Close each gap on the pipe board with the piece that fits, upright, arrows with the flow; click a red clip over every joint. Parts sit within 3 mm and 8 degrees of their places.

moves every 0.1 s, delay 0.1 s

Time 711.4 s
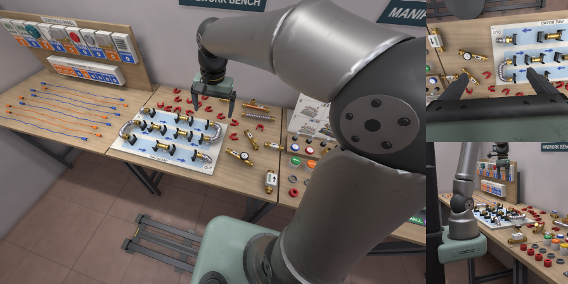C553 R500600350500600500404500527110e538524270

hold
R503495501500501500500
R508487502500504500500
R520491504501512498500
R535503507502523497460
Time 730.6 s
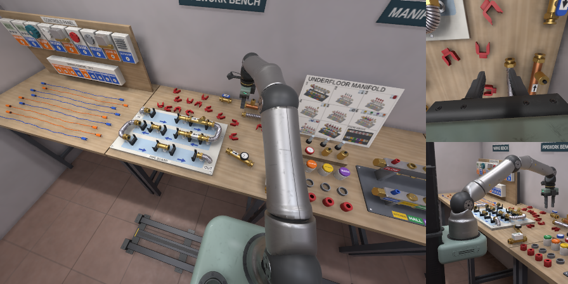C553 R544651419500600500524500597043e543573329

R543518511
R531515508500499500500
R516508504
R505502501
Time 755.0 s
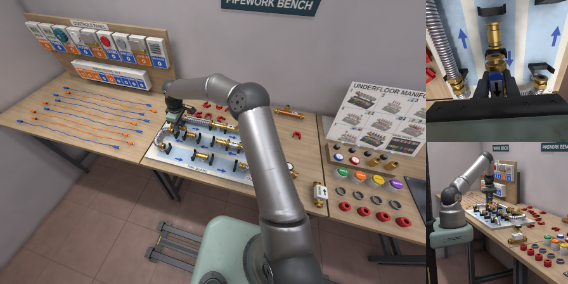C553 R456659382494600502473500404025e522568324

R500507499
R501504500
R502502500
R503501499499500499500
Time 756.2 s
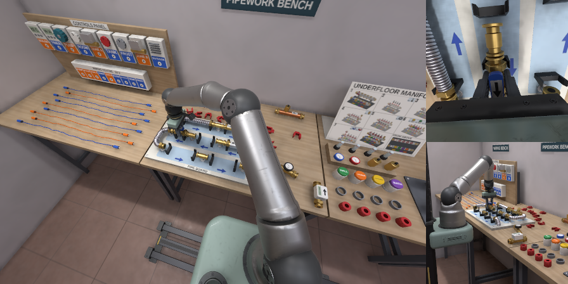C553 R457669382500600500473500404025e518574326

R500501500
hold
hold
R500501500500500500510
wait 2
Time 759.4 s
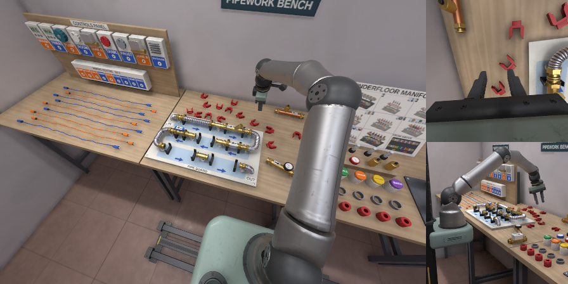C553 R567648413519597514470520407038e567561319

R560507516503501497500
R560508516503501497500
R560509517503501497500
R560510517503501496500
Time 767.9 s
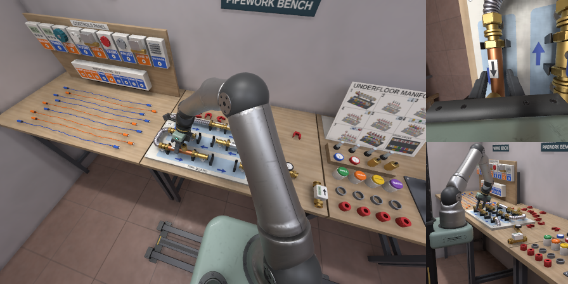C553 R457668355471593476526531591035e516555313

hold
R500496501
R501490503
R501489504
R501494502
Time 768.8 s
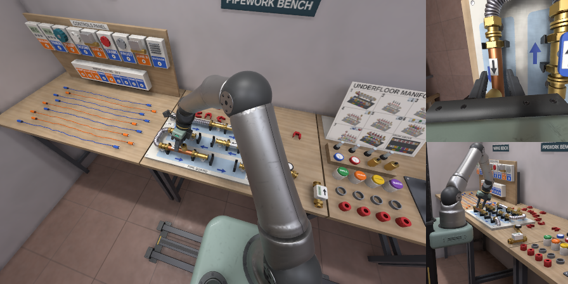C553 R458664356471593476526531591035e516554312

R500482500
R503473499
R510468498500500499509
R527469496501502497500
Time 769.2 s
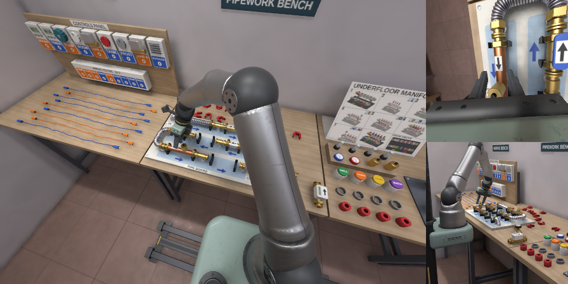C553 R459655355471593476526531591035e518550309

R543473494502504496500
R555481492503505495500
R562489491503505494500
R565495490503504495500
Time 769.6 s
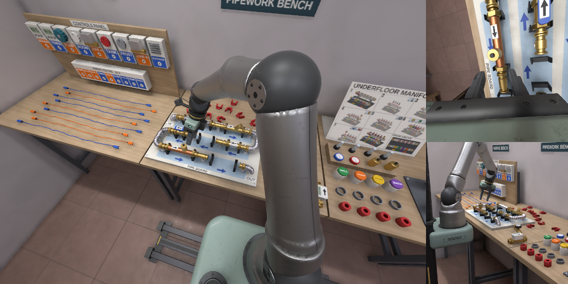C553 R479645353476595482534526591044e526539298

R566498490503504495500
R566501490502504495500
R565504490502504495500
R565506491502504495500
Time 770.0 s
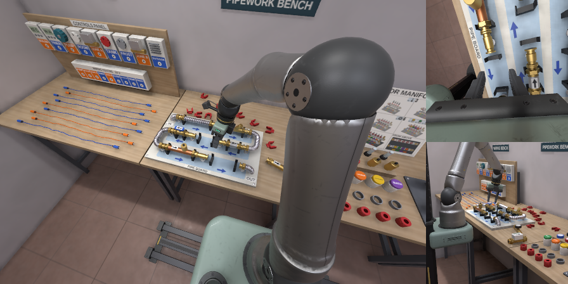C553 R509644348482597487541519589044e535531288

R565507490502504495500
R565508491502504495500
R565510491502503495500
R564511491503504495500
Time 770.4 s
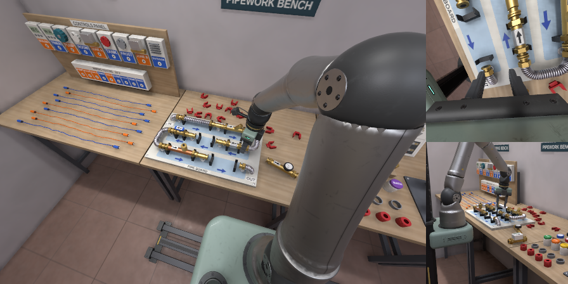C553 R538648344488599492548513587044e542528283

R564512490503504495500
R564514490503504495500
R562516491503505494500e520504505
R551514492503505494500
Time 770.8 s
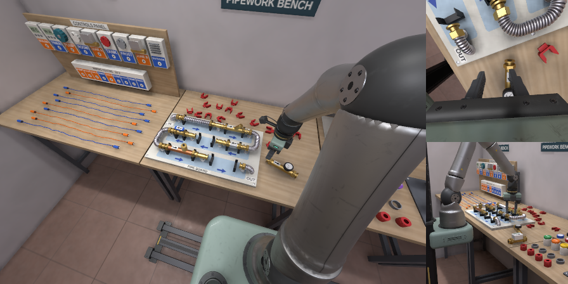C553 R566654340495600497554505584044e549528283

R537511494502504495500
R519506498501502497500
R506502500
hold
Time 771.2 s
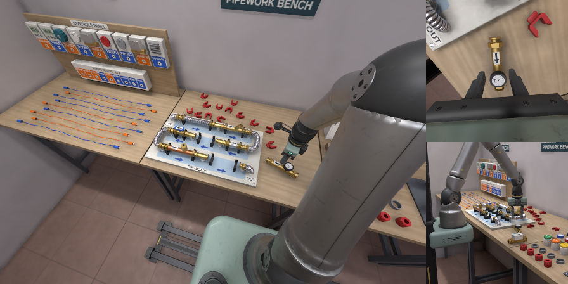C553 R580658338500600500558500582044e555530285

hold
hold
R499518500
R500535500
R500538501
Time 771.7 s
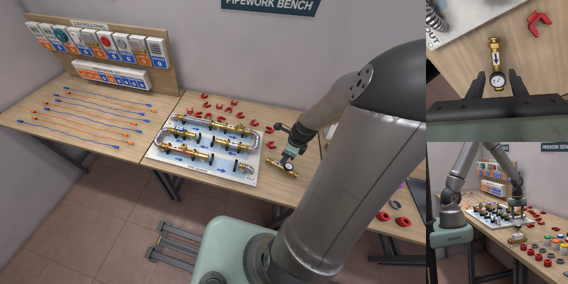C553 R580661338500600500558500582044e556531288

R500532499
R500525499
R500518500
R499509500
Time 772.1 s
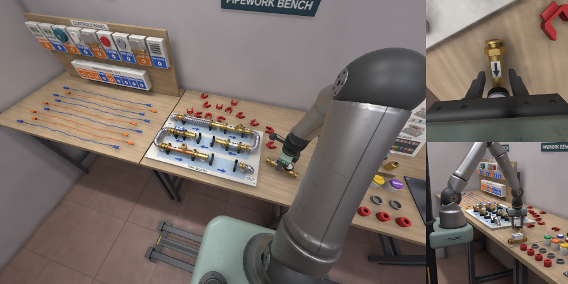C553 R580675338500600500558500582044e559538298

R500503500
hold
hold
R500499500500500500460
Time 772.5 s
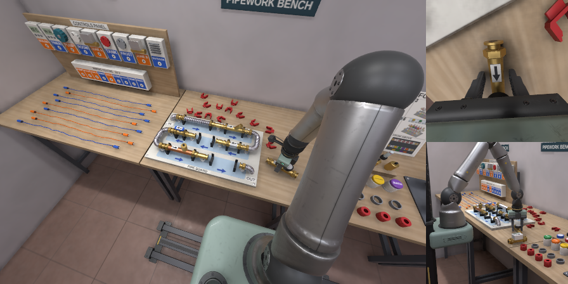C553 R580678338500600500558500582044e560539300

R500500500500500500460
R500500500500500500460
R500500500500500500490
R500500500500500500490
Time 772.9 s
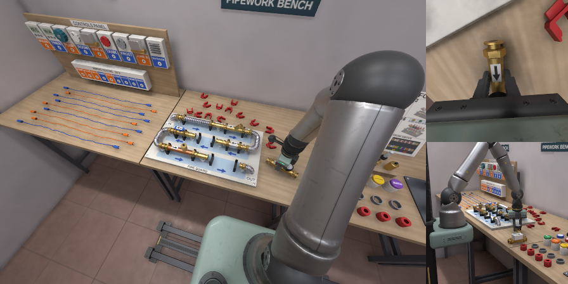C553 R580678338500600500558500582026e560539299

R500500500500500500490
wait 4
R500492500
R499482500
R495473500
R490468501500499500500
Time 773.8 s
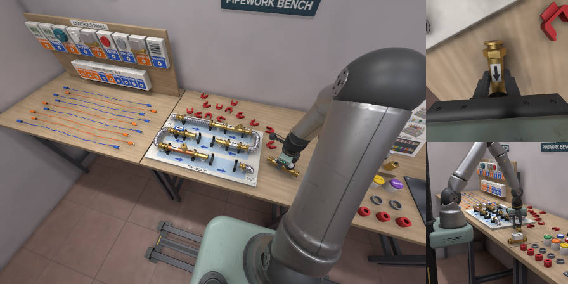C553 R579673338500600500558500582026e559537297

R476463501500496500500
R462462501500494500500
R451468502500492500500
R446476502500492500500
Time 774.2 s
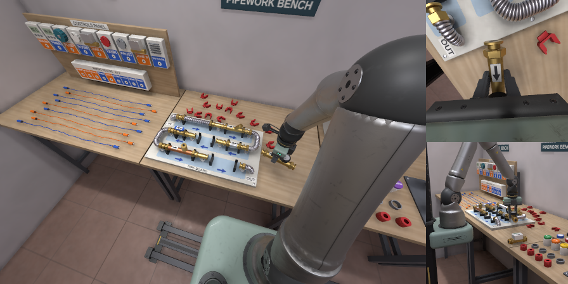C553 R567657338500600500552500585026e551529285

R444482502500493500500
R442486502500493500500
R441492502499493500500
R441496502499493500500
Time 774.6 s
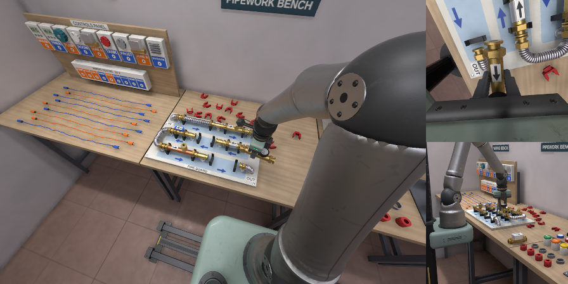C553 R541650339500600500542500591026e542526277

R441501502500493500500
R444505502500492500500
R454510502500493500500
R467511502500494501500
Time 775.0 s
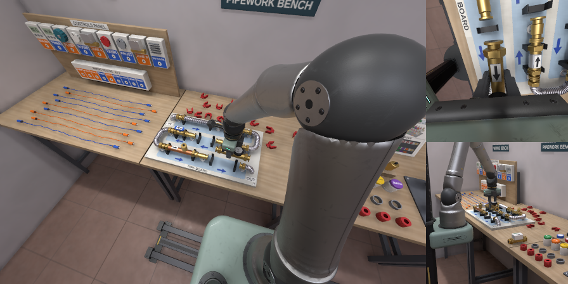C553 R516652339501600499531500595026e534527279

R483506500
R496501500500499500500
hold
hold
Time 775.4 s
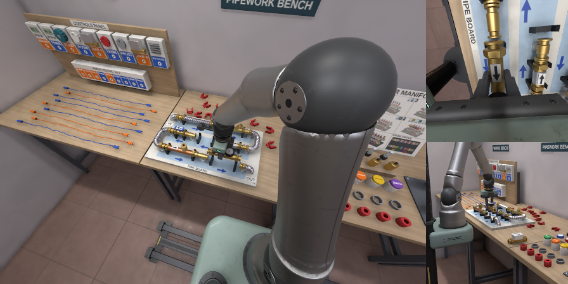C553 R509654340500600500527500596026e530529282

R501507500500500498500
R502514499499500496500
R501514500499500496500
R501510500
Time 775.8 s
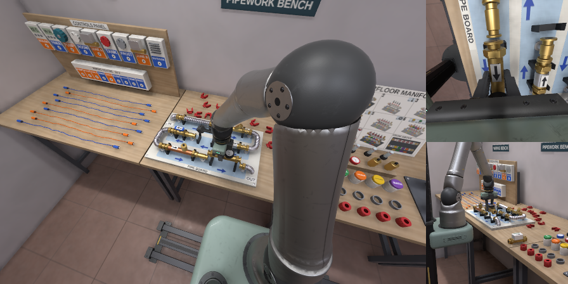C553 R510659340504600499527500596026e528530285

R501507499
R500504500
R498501501
R497500501
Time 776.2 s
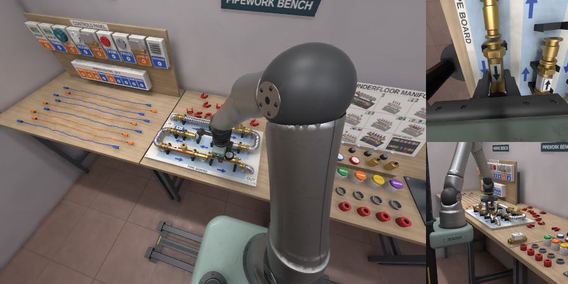C553 R510662340505600499527500596026e527532287

R498501500500500502500
R499502500501500504500
R500507500501500503500
R500511500
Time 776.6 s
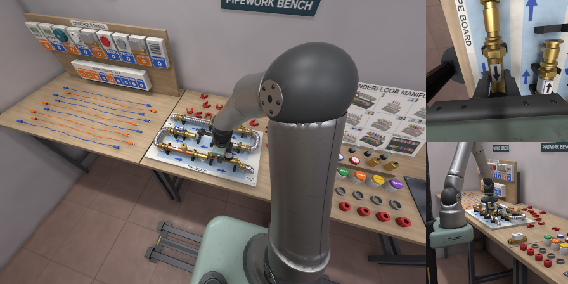C553 R509663340501600500527500596026e527532288

R500512499
R500509499e501505509
R500506500e502503507
R500503501e500502503
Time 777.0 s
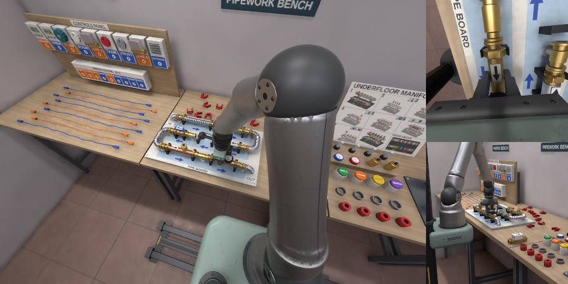C553 R509668340500600500527500596026e527534292

R500501500e499501500
hold
hold
R500500500500500500510
hold
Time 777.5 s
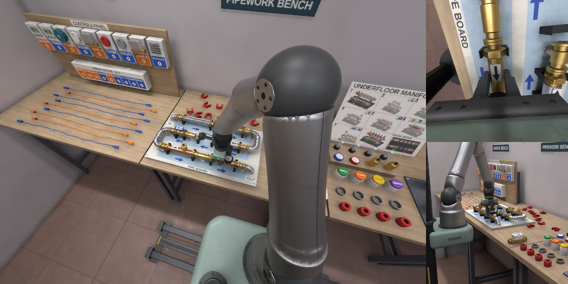C553 R509669340501600500527500596026e527535293

hold
hold
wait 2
R500493500
R500483499
